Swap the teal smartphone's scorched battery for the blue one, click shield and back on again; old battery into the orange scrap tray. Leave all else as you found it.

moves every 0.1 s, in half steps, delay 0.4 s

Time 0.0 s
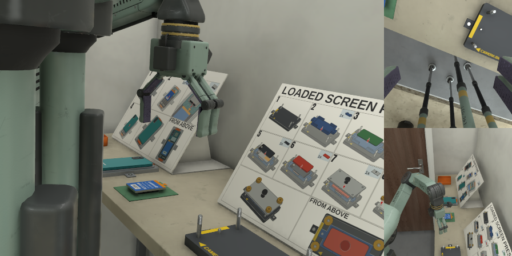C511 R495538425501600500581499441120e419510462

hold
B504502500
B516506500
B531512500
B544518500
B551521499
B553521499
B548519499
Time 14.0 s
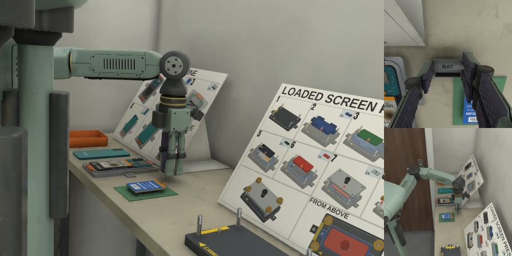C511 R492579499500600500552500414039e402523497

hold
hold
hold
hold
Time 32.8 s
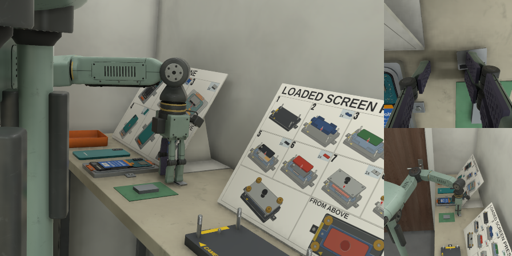C511 R492580499500600499550499413048e401527498

R524466476518486475500
R529484475513488480500
R525502479509494487500
R515506490504496493500
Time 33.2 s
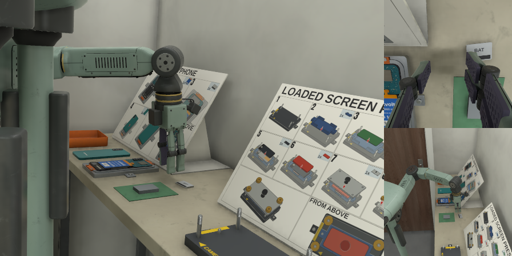C511 R492571498513599511555502416049e394522496

hold
R501500498
hold
R501500498
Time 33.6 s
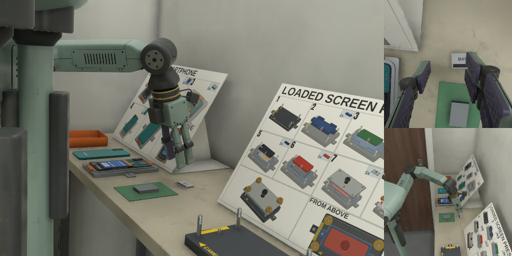C511 R497569493524595521561502420049e394520495

R510496494
R518492487
R519498485501498498500
R516506488
hold
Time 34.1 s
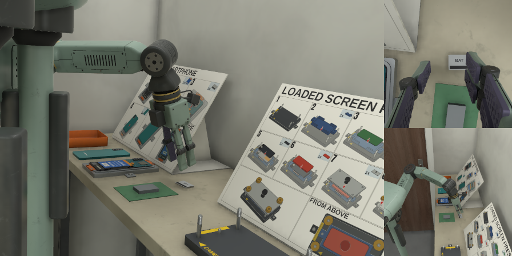C511 R498569493524595520561502421049e395520495

hold
hold
hold
hold
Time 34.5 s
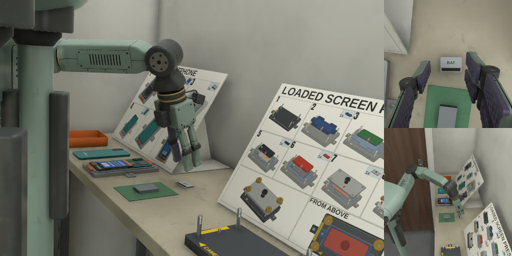C511 R501569490525595521562501421049e398519495

R503512499491500509500e519512508
R504524500483500518500
R505530503479500523500
R505528503478500524500
R504530502481500524500
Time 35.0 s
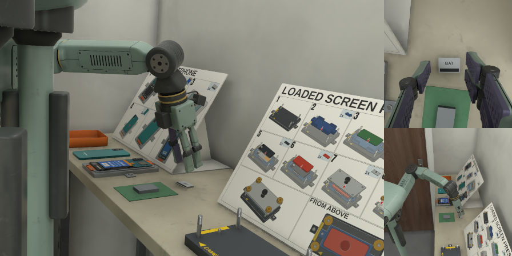C511 R501569490523596519562501421049e399520496

R504532502484500521500
R502528501491500513500
R502522501
R500514500
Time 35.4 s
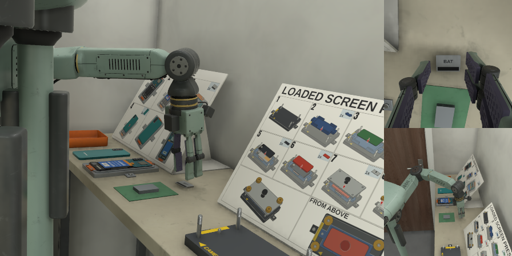C511 R502576491506600504562500421049e409523498

hold
hold
hold
R502498501
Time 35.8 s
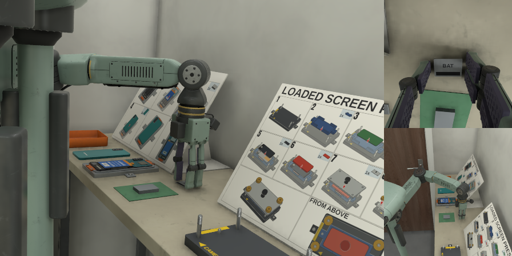C511 R503580491500600500562500421049e413525498

R502498501500498500482
hold
hold
hold
hold
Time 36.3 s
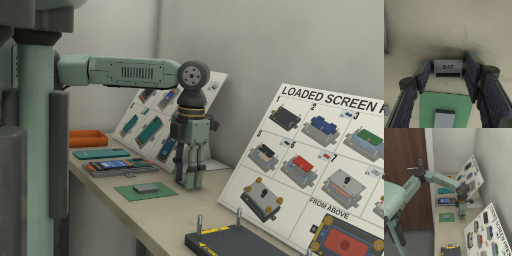C511 R503580491500600500562500422047e413525498

hold
hold
hold
R496478498501502498500
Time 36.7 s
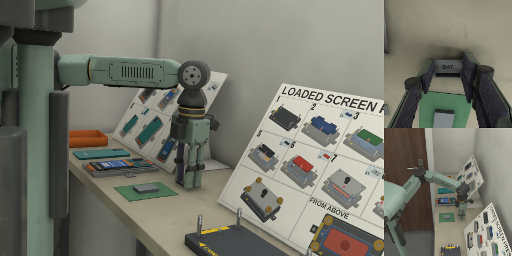C511 R503580491500600500562500422039e413525498

R490454497505502496500
R464440495512504486500
R436444497518504480500
R413462519521506477500
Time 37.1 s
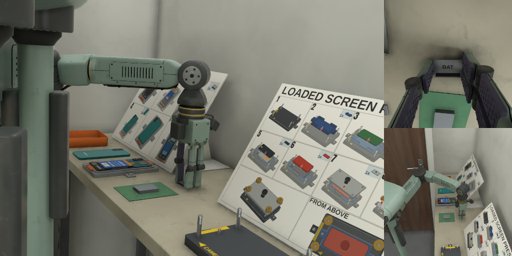C511 R502578491501600501562500421039e413524498

R406482545518508483500
R408496566506510497500e396532478
R421500576492508511500
R434506576482506520500
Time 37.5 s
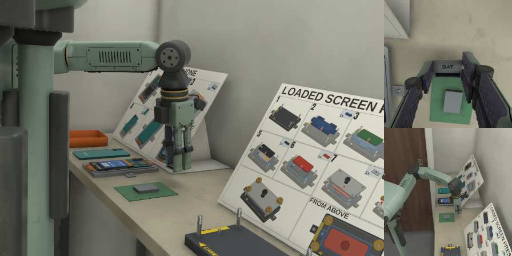C511 R491568491513598512560502420039e394519495

R447512569482506522500
R459520555485504519500
R471528541490502515500
R485532524495502509500
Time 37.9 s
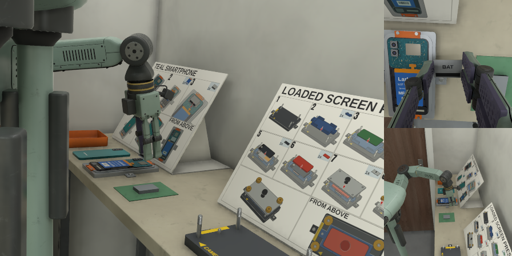C511 R475568506511599509555501416039e380524492

R494530511497502505500
hold
R500506500
hold
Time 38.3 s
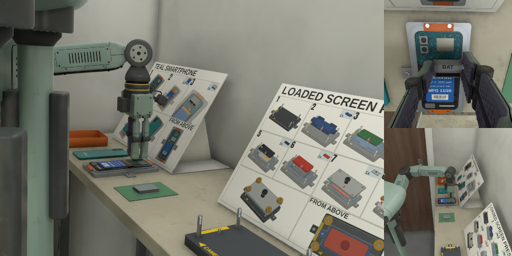C511 R468573515501600500553500415039e381526493

hold
hold
hold
R502504501
R502506501
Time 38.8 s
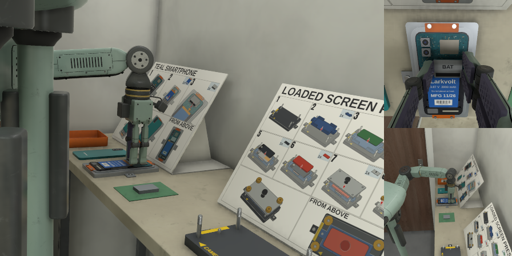C511 R468575515500600500552500415039e382527493

R500508500
R500510500
R500514500
R500518500
R500522500
R500524500
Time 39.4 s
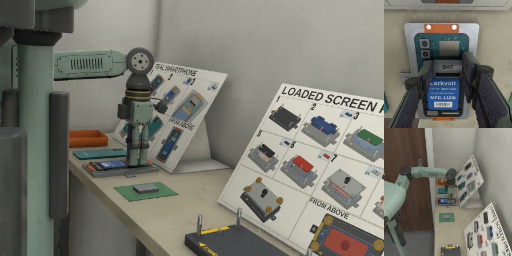C511 R468576515500600500552500415039e382528494

R500526500
R502526501498500499500
hold
R500518500
R500510500
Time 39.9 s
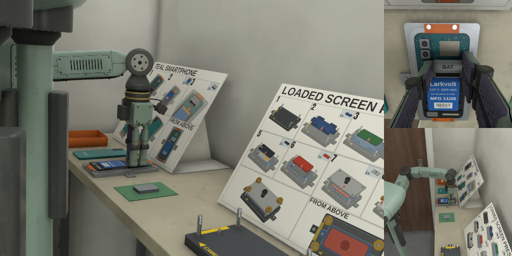C511 R468577515500600501552500415039e382528494

R500502500
R500496500
hold
hold
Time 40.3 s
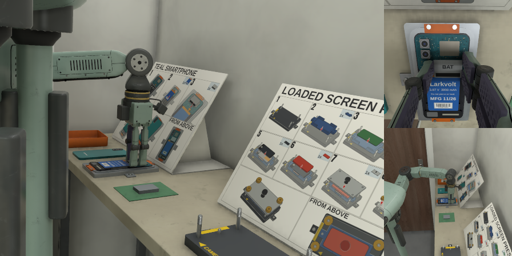C511 R468577515500600500552500415039e381528493

R501494498500500500510
hold
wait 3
R500496500
hold
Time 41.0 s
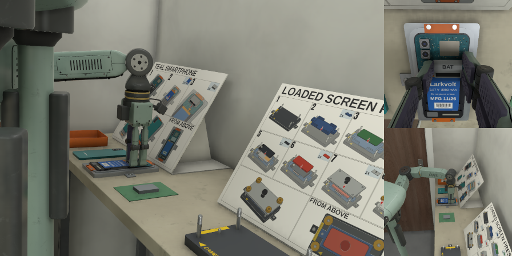C511 R468577515500600500552500415039e381528493

hold
R500498500
R497482501501500498500
R494466506505500496500
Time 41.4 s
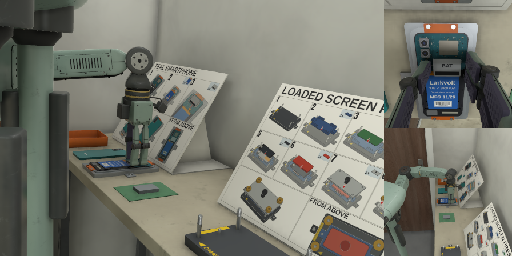C511 R468576515500600500552500415049e381528493

R480458521515500490500
R467464537523500483535
R454474552526500480500
R447486560525500479500e425532467
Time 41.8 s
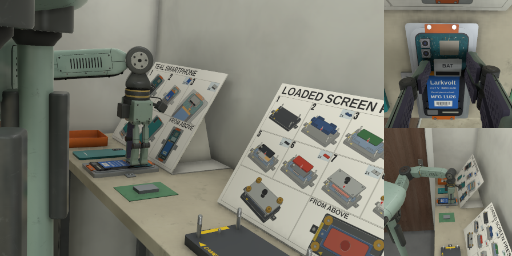C511 R468574516501600501552500415049e380526493

R440494570520500484500
R439498576515500490500
R444500572511500497500
R450500564508500498500
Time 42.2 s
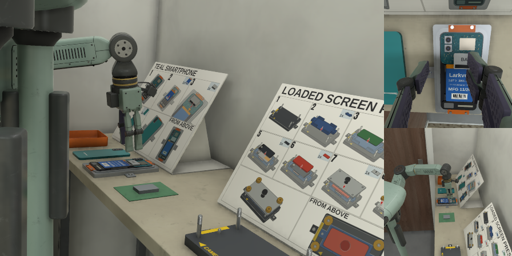C511 R461567524513598516553507415060e367528487

R463500548505500498500
R473500533
R487500516
R494500506
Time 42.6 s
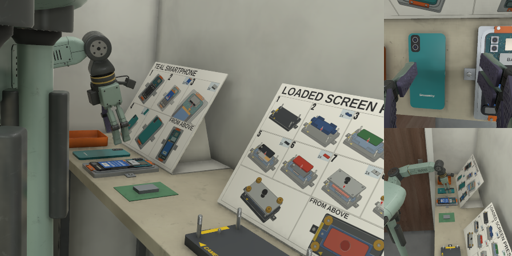C511 R449566539519595525553511416084e359533483

hold
hold
R495516497493498505500
R491532495482498513500
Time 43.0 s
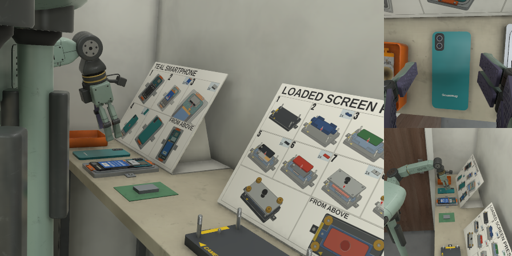C511 R445566545520594526553512416084e359533482

R489540494474500518500
R491538495473500522500
R490540497474500520500
R495542497474500518500
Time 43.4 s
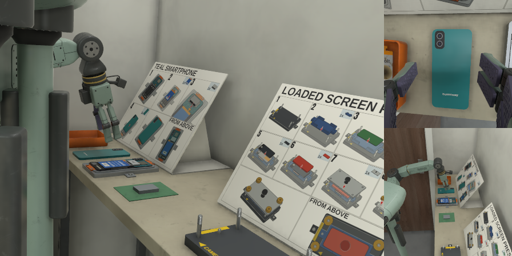C511 R443570544516596521553510416084e360533484

R496536498485500510500
R500528500494500506500
R500516500
R500506500500500500500
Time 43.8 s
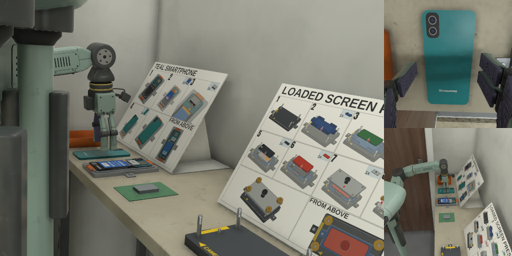C511 R442578544503600503552501415084e369533489

hold
hold
hold
R500498500500500500478
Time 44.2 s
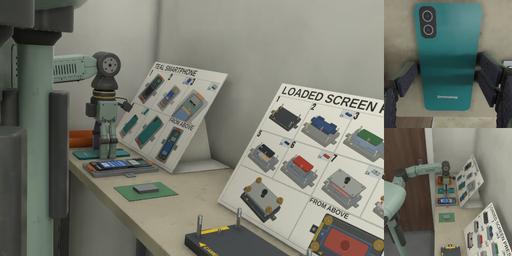C511 R442582544500600500552500415084e370534490

hold
hold
hold
hold
hold
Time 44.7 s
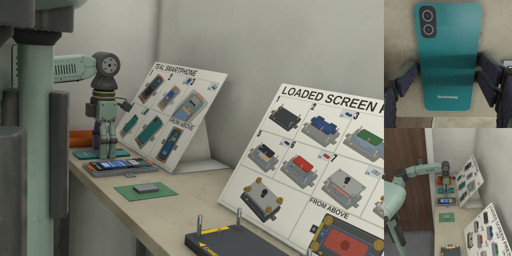C511 R442581544500600500552500415077e370534490

R500496500
R500480500501500498500
R503458495505500496500
R509436480512500490500
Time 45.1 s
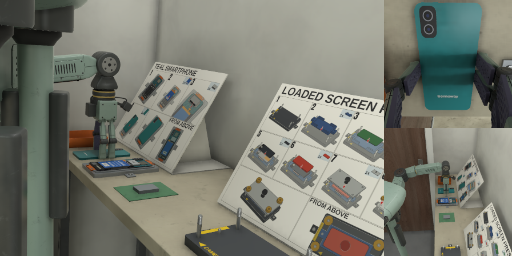C511 R442581544500600500552500415073e370534490

R521426461518500487500
R533440438522500484500e464488474
R548462419519500485500
R553486413503500495500
